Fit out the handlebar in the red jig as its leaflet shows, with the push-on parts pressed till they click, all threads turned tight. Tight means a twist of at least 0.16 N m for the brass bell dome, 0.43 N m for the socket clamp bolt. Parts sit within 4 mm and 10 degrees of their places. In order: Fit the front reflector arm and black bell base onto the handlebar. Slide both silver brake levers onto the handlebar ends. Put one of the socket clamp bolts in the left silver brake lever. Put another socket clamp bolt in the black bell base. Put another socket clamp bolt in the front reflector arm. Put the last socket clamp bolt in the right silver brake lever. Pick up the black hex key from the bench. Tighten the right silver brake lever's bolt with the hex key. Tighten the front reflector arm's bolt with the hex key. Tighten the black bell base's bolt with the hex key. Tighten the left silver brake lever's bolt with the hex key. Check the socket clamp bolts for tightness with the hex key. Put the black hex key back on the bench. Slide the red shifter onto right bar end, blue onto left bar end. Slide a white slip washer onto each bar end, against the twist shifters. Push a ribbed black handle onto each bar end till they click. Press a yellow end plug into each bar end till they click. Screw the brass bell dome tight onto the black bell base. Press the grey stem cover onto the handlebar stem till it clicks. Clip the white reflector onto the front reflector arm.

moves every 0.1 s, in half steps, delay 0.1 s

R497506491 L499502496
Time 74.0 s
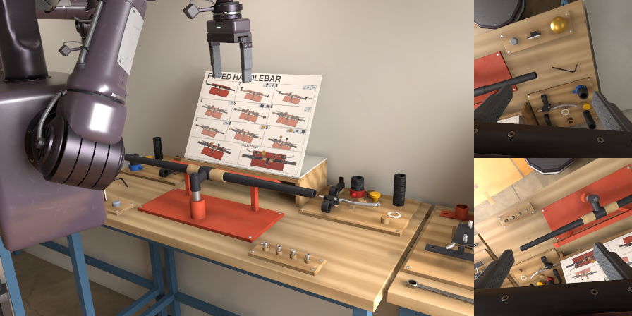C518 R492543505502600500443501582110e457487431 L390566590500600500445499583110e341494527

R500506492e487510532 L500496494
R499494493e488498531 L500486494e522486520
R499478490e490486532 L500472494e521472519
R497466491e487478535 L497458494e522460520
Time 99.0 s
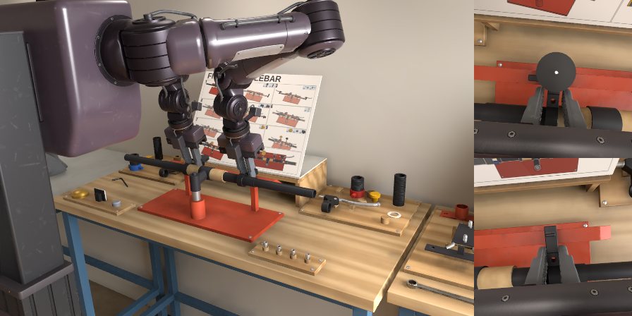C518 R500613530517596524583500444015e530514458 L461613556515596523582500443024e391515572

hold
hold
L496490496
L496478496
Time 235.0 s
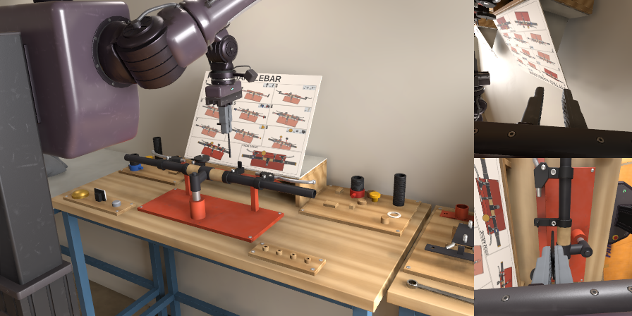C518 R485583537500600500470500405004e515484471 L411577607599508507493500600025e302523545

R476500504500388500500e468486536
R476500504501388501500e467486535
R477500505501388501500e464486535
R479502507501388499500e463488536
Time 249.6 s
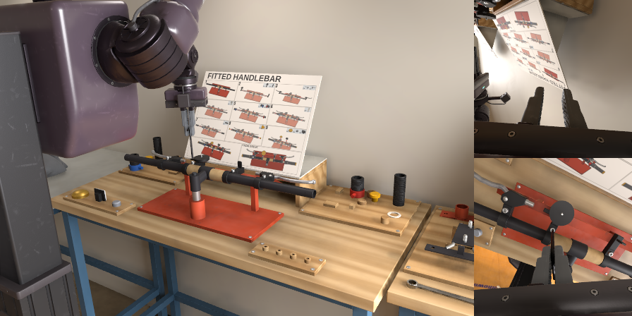C518 R460588553500600500599500512004e486474491 L411577607599508507493500600025e302523545

R504500499500386500500e501522518
R504502499500386500500e500524520
R503502500500386500500e495522521
R501502501500386500500e495524521
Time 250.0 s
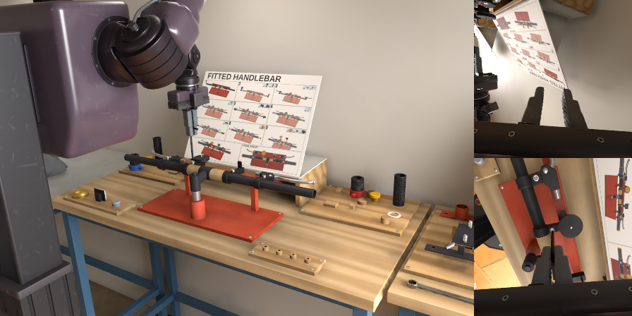C518 R462588554500600500555500584004e487475491 L411577607599508507493500600025e302523545

R500502500500386500500e497526523
R500502500500394500500
R500502497500434500500
R499500496500476500500
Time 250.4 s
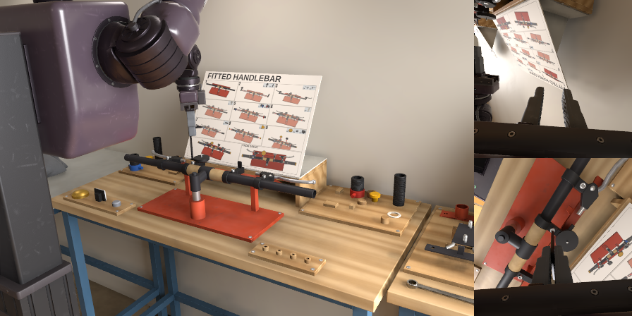C518 R462589555500600500478500598004e486474491 L412577607599508507493500600025e302523545

hold
hold
R501508496
R501514496
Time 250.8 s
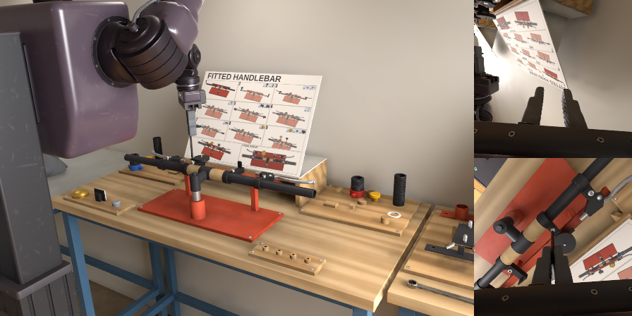C518 R462589555500600500474500596004e485474491 L411577607599508507493500600025e302523545

R499518496e505536528
R499516496e508540528
R500510494
hold
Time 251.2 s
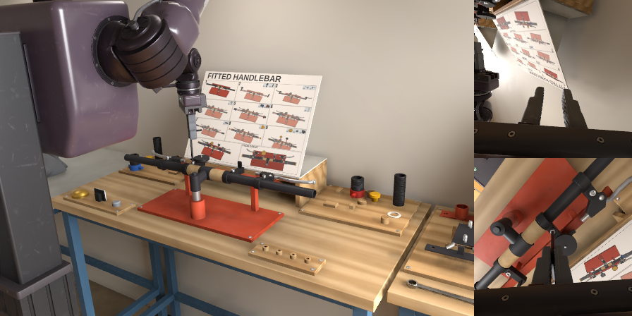C518 R462592555500600500474500596004e487478493 L411577607599508507493500600025e302523545

hold
R500504492500548500500
R500504489500598500500
R500504489499616501500
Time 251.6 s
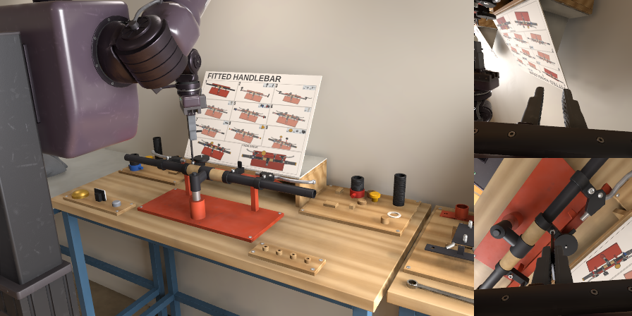C518 R462592555500600500498500600004e491480493 L411577607599508507493500600025e302523545

R499504490500618503500
R497504489500616500500
R494504489500616500500
R493504490500616500500e510544519
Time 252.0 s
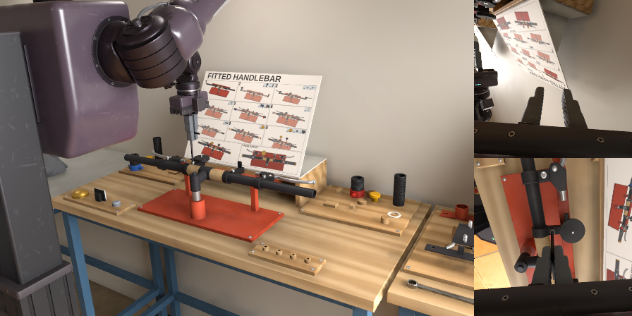C518 R461592554500600500569500573004e496486493 L412577607599508507493500600025e302523545

R493504493500616500500e504540518
R492504494500616500500
R493504496500618500500
R493504498501618501500
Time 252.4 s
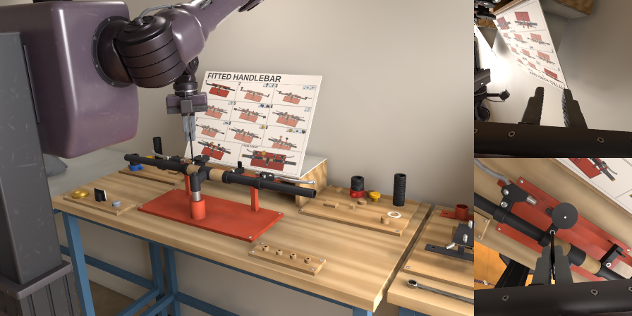C518 R460592553501600500598499482004e501495495 L411577607599508507493500600025e302523545

R493504498501616501500e494528517
R494504500500616500500e487514515
R496504501500616500500e483510517
R497504503500616500500e484510515
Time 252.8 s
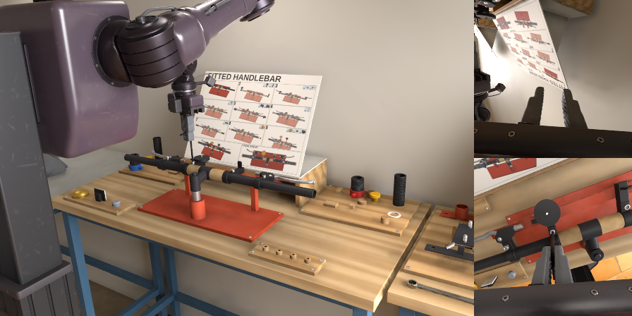C518 R459592554500600500548500412004e501497496 L411577607599508507493500600025e302523545

R499504501500616500500e484510515
R500504503500616500500e486510514
R501504501500616500500e489514514
R503504500500616500500e487510513
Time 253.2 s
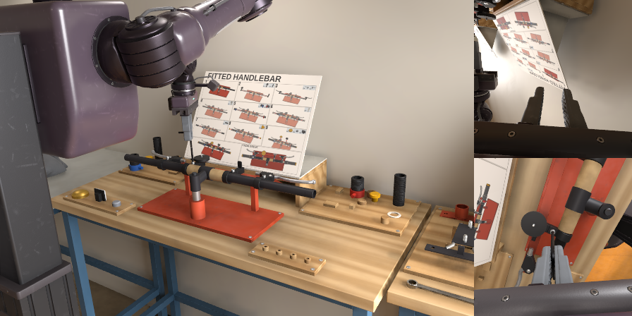C518 R459592555500600500473500404004e500497496 L411577607599508507493500600025e302523545

R503504500500616500500e490514513
R504504499500616500500e487508513
R506504497500616500500
R507504496500616500500e491514511
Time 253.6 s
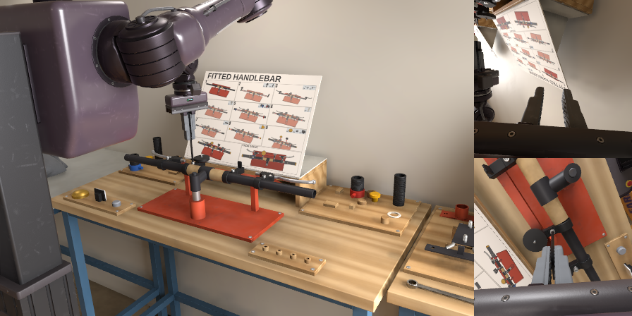C518 R460592556500600500405500470004e501498496 L411577607599508507493500600025e302523545

R507502496500606500500e493512510
R504492496501558499500e490506510
R501482499501502499500
R499480499501446499500
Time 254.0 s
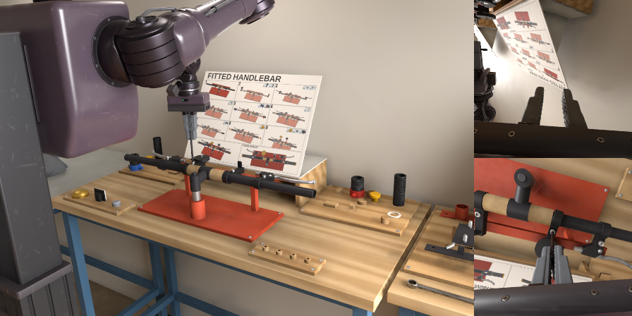C518 R461591556500600500404500527004e501497496 L412577607599508507493500600025e302523545

R493484496500404500500
R490492493500388500500e469476511
R492500491500386500500e472482511
R494502491500388500500
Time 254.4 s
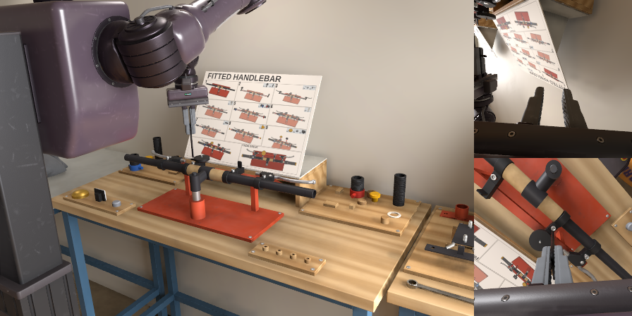C518 R460588557500600500405500468004e498492495 L411577607599508507493500600025e302523545

R496502490500388500500
R497502489500386500500
R497502486500386500500e470482510
R499502487500386500500e467478507
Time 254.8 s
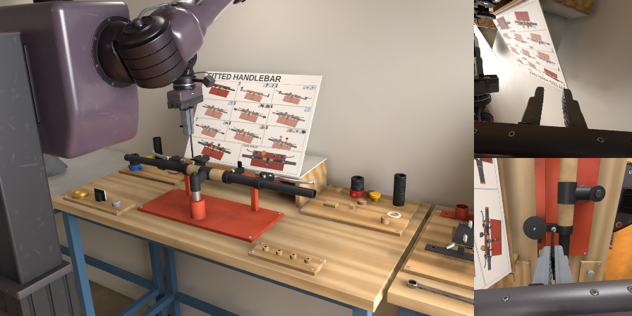C518 R459588556500600500473500404004e494484494 L412577607599508507493500600025e302523545

R499502487500386500500e469482508
R500500489500386500500e469484508
R504500490500386500500e467484507
R504502490500386500500e466488508
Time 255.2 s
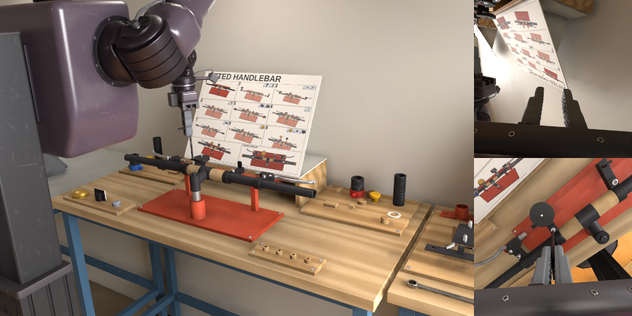C518 R459588554500600500557500418004e488477492 L411577607599508507493500600025e302523545

R506502492501386501500e477498511
R506502492501386501500e491510514
R506502494500386500500e496516516
R507502496500386500500e496518518
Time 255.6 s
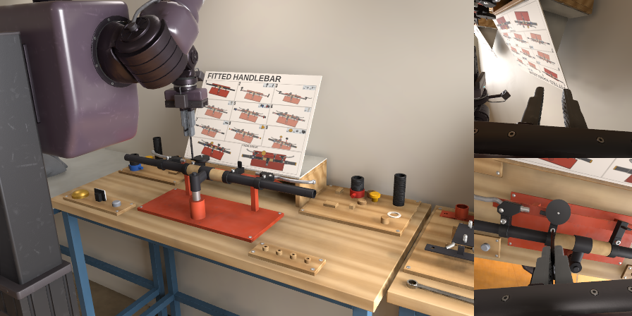C518 R460588553500600500598500480004e486474491 L411577607599508507493500600025e302523545

R506502497500386500500e498520518
R504502499500386500500e501524518
R504502499500386500500e500524520
R503502500500386500500e495520521
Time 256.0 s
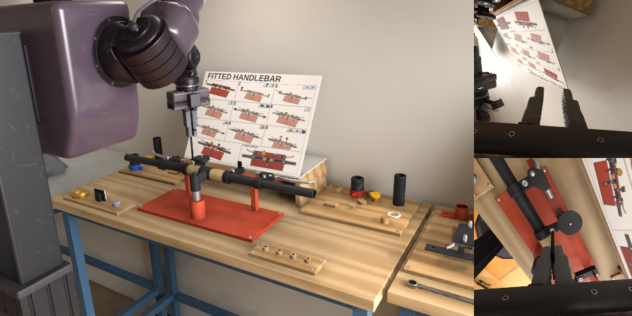C518 R461589554500600500571500570004e487475491 L411577607599508507493500600025e302523545

R503502500500386500500e495522521
R500502500500386500500e497526523
R499502501500394500500
R500502500500434500500
